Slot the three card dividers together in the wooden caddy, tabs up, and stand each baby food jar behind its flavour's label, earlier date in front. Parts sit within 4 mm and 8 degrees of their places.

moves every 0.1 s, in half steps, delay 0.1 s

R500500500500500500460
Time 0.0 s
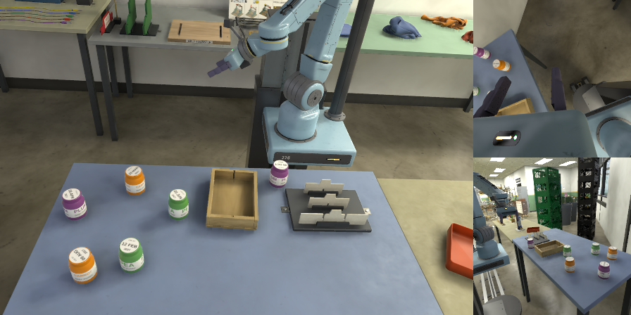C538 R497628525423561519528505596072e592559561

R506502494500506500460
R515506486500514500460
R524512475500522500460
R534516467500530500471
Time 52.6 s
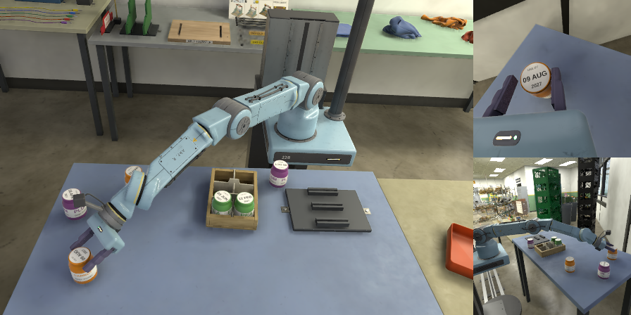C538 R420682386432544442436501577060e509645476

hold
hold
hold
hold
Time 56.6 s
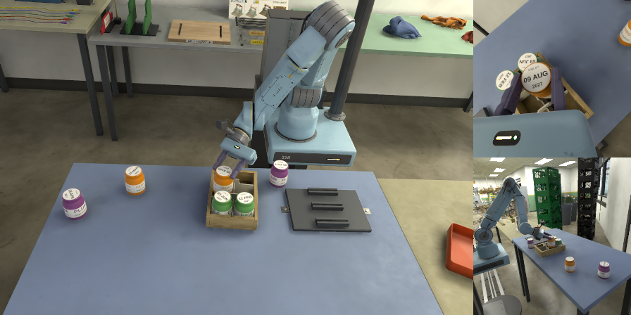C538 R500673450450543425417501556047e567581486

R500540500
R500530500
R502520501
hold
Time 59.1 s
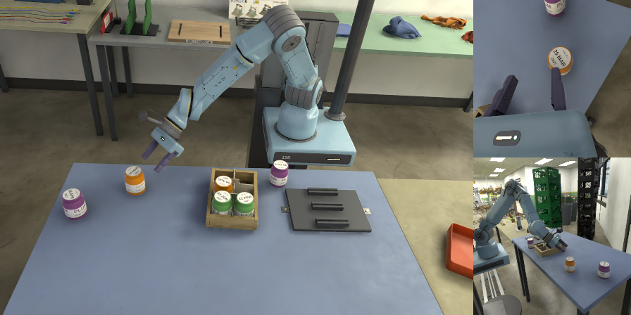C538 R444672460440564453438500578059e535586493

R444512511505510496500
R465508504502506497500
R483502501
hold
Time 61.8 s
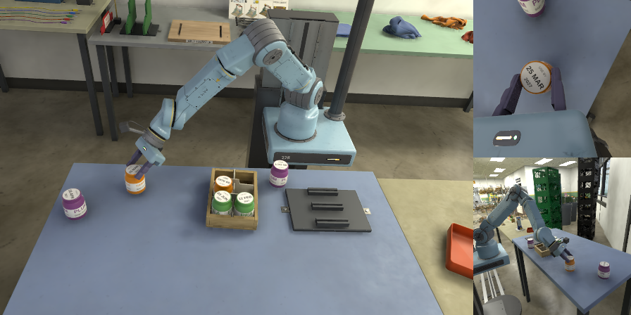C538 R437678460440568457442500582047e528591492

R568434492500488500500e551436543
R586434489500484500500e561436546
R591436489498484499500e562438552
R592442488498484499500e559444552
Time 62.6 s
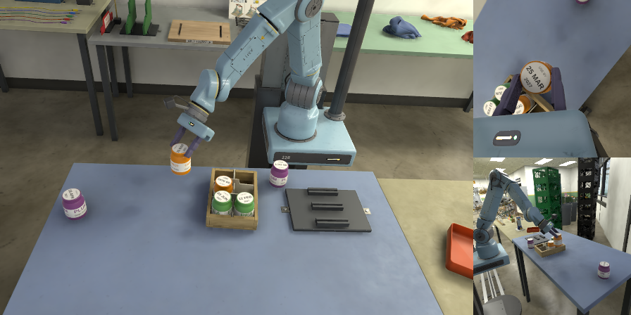C538 R476656455452568444425500566047e554568512

R612496486500480500500
R609502486500480500500
R607506485499482497500
R601510488499484497500
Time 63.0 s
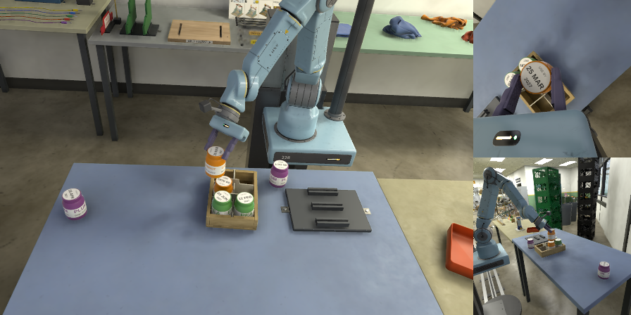C538 R500656451461568438416501554047e565564518

R588512490500484500500
R565510493500488500500
R543506495500492500500
R523504497
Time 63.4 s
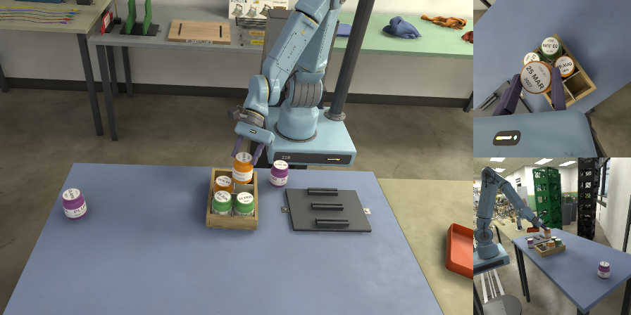C538 R515659449467568435411501546047e571563519

hold
hold
R499498502498500499500
R500498500
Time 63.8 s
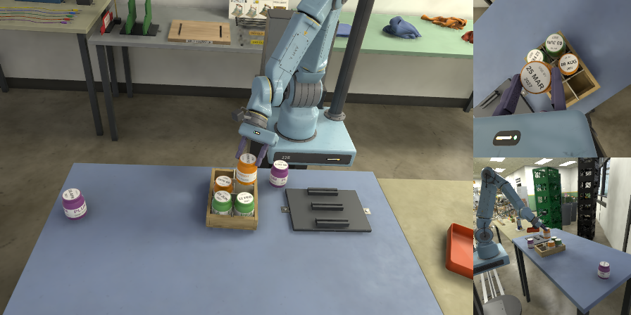C538 R516659449467568434411501546047e571563519

hold
R500502500
R500516500
R500532500
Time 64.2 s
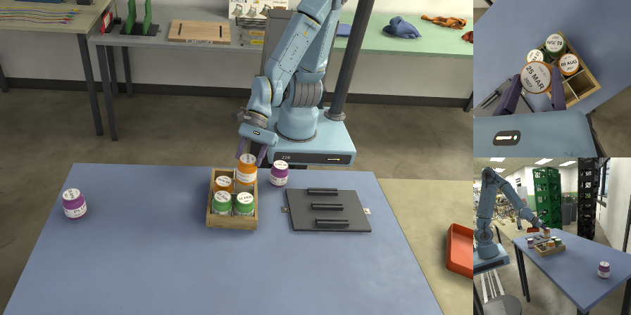C538 R515661449467568434411501546047e571564517

R500546500
R502552501502500501500
R500550500
R500546500
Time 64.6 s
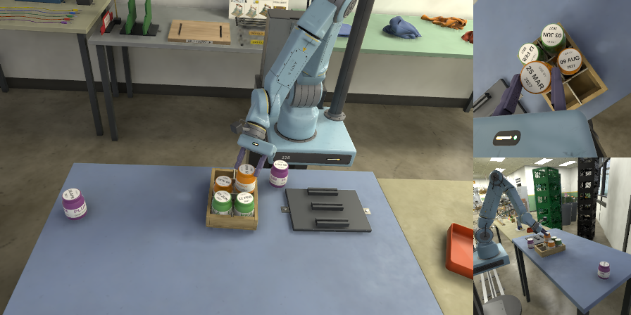C538 R516672449467568435411500546047e572569504

R499542502
R501538503
R502530501
R500518500
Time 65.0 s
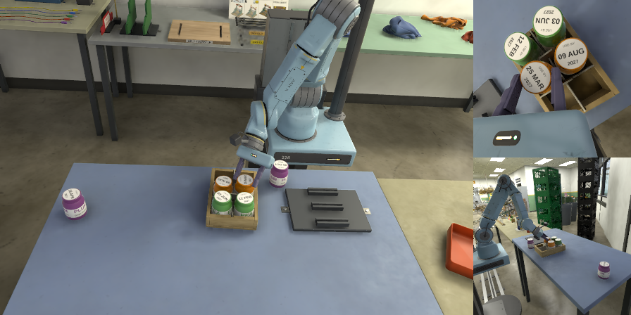C538 R515680449466568435411500546047e572575494

R500508500
R502502501
hold
hold
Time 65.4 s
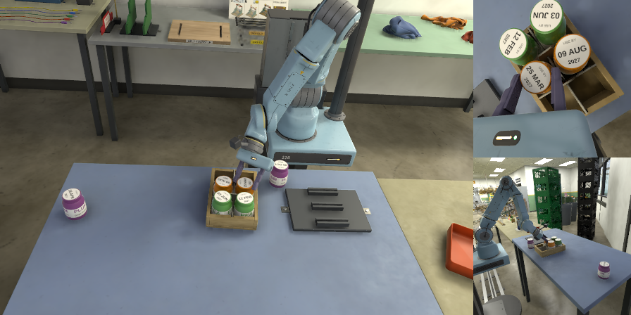C538 R515681449466568435411500546047e572576493

R500500500500500500512
hold
hold
hold
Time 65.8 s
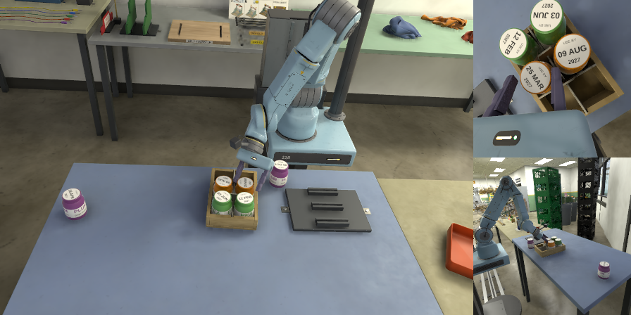C538 R515681449466568435411500546060e572576493

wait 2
R500478500
R500458500500498500500
R509456508500488500500
R522466511500474500500
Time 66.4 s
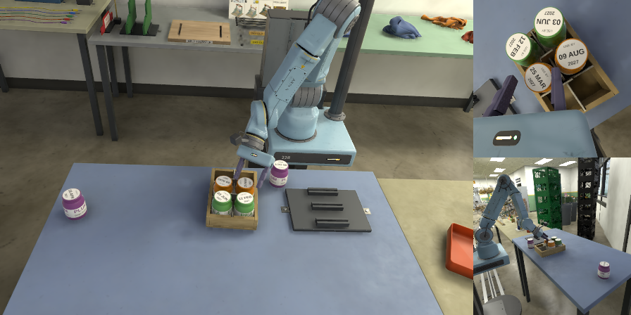C538 R516675449467568434410500544060e571571501

R528478515501468498500
R529490518501466498500
R529496518501464498500
R530494516501464498500
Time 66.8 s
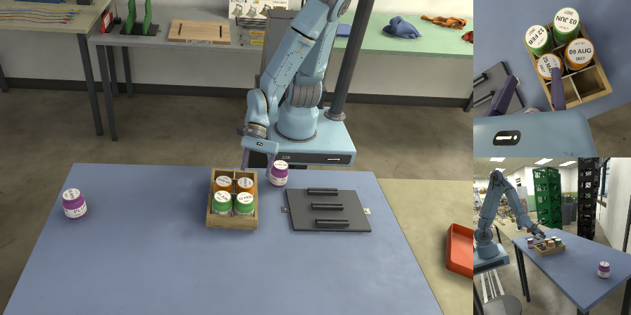C538 R522671453484568429402500521060e566567510

R530496516500464500500
R530496516500464500500
R529498518501466498500
R528500519501466498500
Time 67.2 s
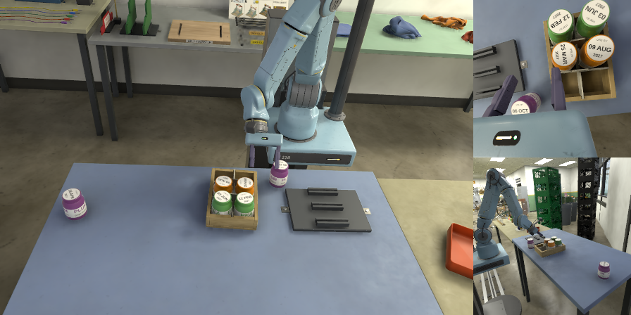C538 R529670456504568427400499494060e562566514

R531500519503464499500
R531500519502464501500
R528504519500466500500
R528508519501466498500
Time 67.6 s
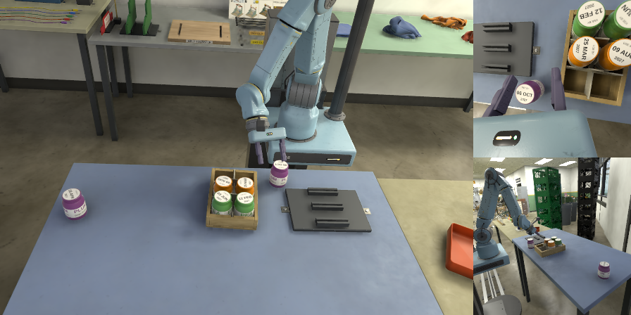C538 R535670460522569432405499468060e560566515

R530512520501464498500
R530514520501464498500
R526516518501468498500
R523514516500472500500
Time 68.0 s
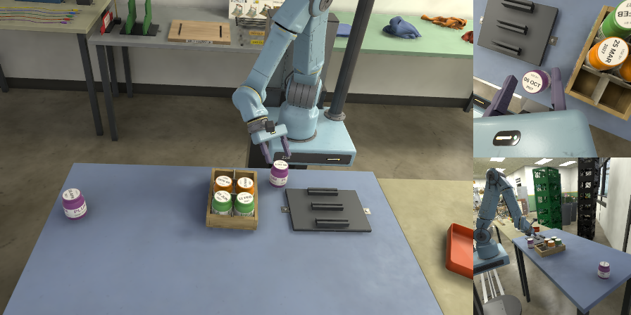C538 R542673464540570440417500444060e557567512

R516510512500478500500
R510506506500486500500
R505502503500494500500
hold
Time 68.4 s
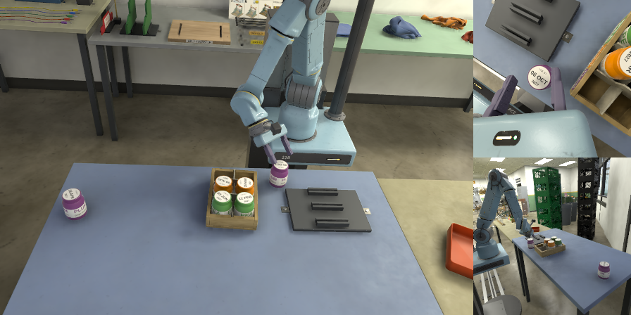C538 R545675466548570447426499433060e555568510

hold
hold
R502520501502500501500
R502538501501498503500
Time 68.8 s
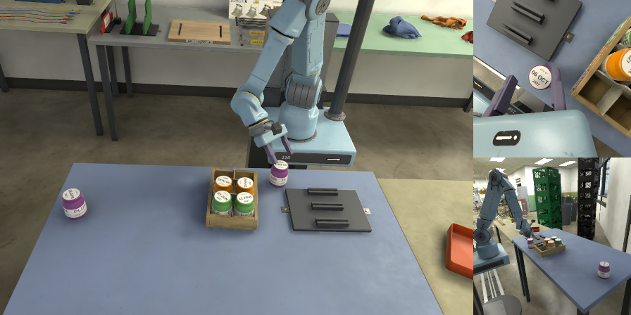C538 R545677467548570447426499433060e555569509

R502540501
R502532504
R503516502
hold
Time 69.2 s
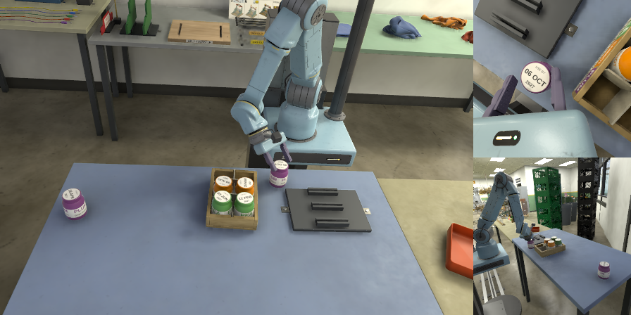C538 R546684467547571448427499432060e552573503

R500500500
hold
R500500500500500500483
hold
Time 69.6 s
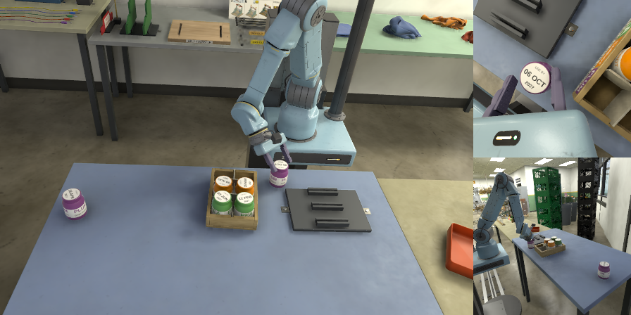C538 R546684467547571447427499432057e552573503

R501500503
hold
hold
hold
R498478499500502500490
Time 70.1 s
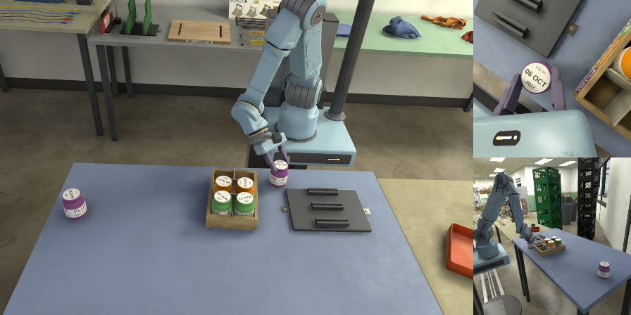C538 R546684467547571447427499432048e552573503

R494454499500506500500
R478440498500516500500
R461438495500528500500
R453438493500534500500
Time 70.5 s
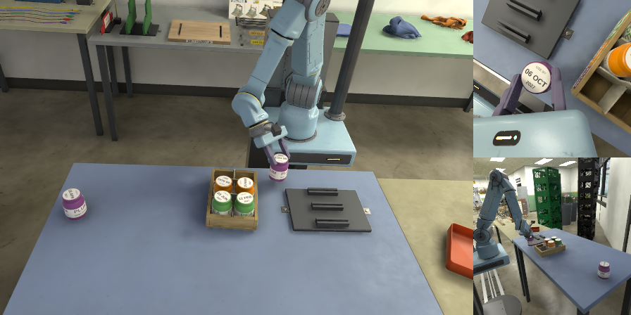C538 R542674467542571444421499439047e557566515

R450440493500536500500
R449446492500536500500
R449452495499534502500
R449462495499536502500
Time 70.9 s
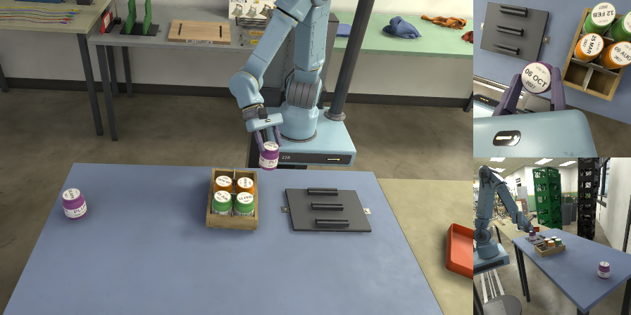C538 R531661466526571434407499462047e562561527

R449474495500536500500
R449484495500536500500
R448494497502536501500
R451500496502534501500
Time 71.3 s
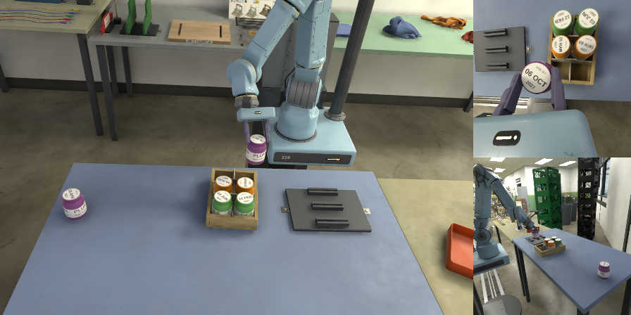C538 R520656465507571430401499489047e563560530

R451502496500534500500
R450504498500536500500
R450508498499536502500
R454508498499532502500
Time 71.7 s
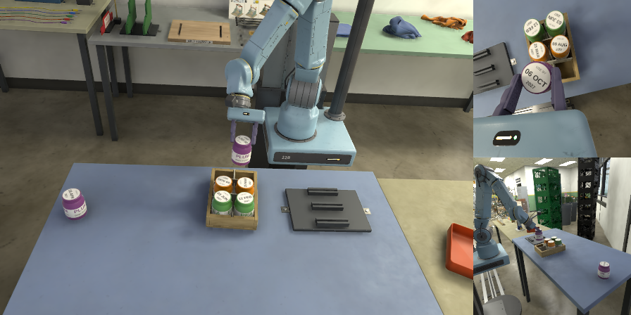C538 R509657465488571431401499515047e562561527

R459506498502528501500
R471504499502520501500
R482502499500514500500
R491500499
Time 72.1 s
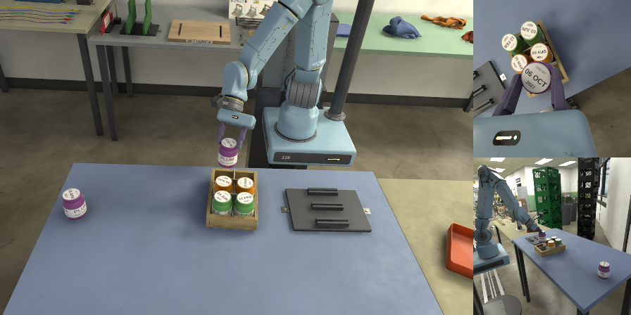C538 R501659464475571435406498534047e562562523

R497500501
hold
hold
R500516500498502499500
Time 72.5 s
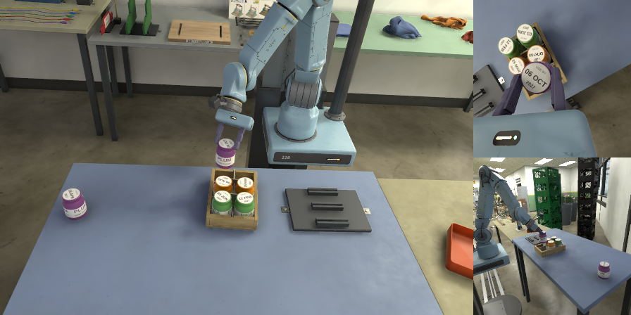C538 R500659465474571435406498535047e562562523

R500534500497502498500
R500548500497500498500
R500550500
R500550500
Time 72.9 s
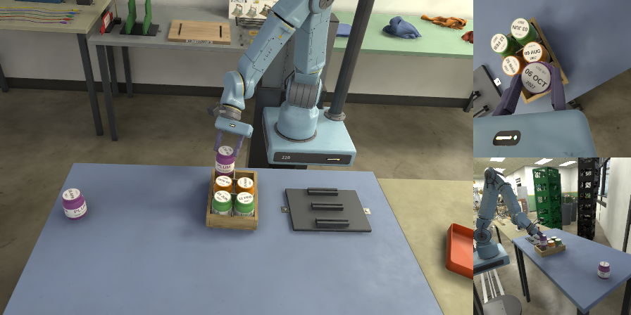C538 R500668464474570434407500536047e559567512

R500546500
R501542503
R502540501
R500530500
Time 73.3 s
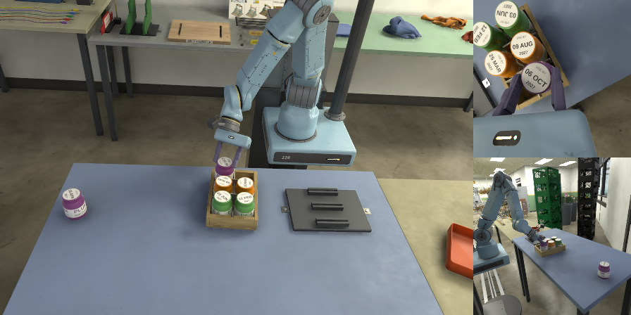C538 R500678464474570434407500536047e555573502

R500520500
hold
R502502501
hold
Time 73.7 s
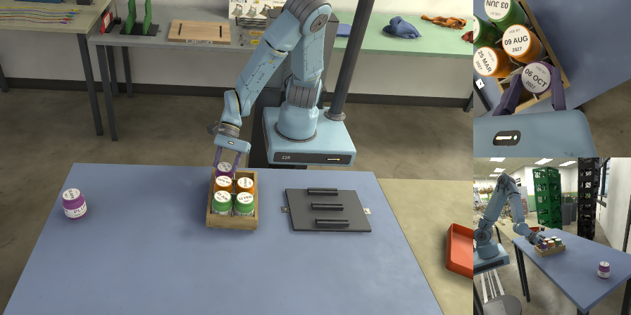C538 R500681464474570434407500536047e554575499

R500500500
R500502500500500500512
hold
hold
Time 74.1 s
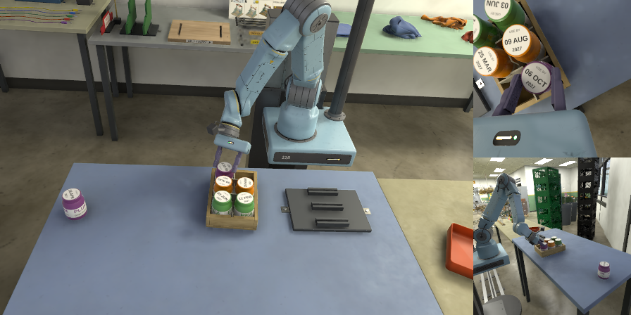C538 R500681464474570433407500536055e553575499

R500500500
hold
hold
R500476500
R492454498
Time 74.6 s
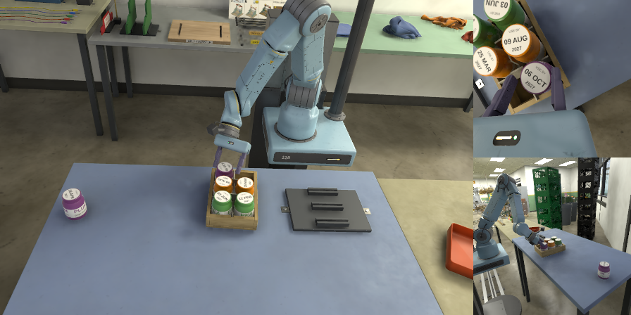C538 R500679464474570434407500536060e554573501

R462454489499504502500
R427468477499510502500
R406480469497512501500
R399486467497512501500
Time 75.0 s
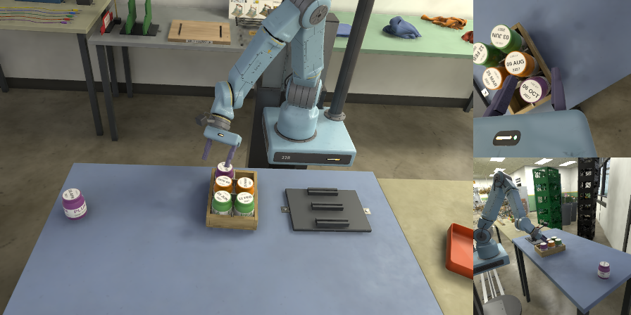C538 R486671460470569434409500541060e552573503

R400492465497512501500e454530472
R401494466498512503500
R398496468498514503500
R397498466497514501500
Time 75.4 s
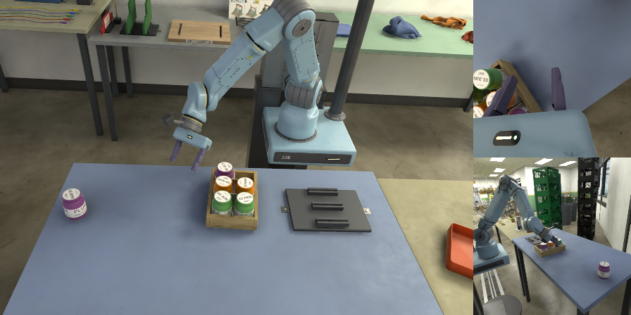C538 R464669454463568437413499550060e542580497

R397498466497512501500
R398500468498512503500
R400500468498512503500
R399500467496514502500
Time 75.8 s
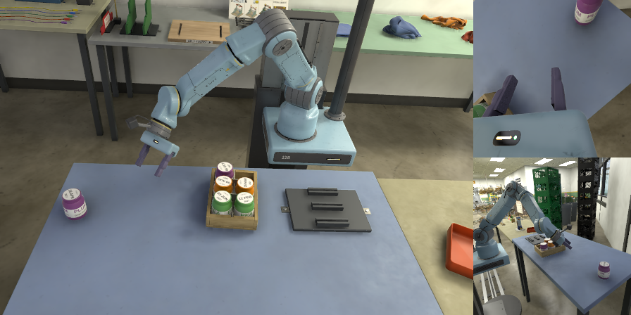C538 R441669447456566439418499558060e530591491

R397500466496514502500
R400502468496512502500
R400506468498512503500
R400510468498512503500
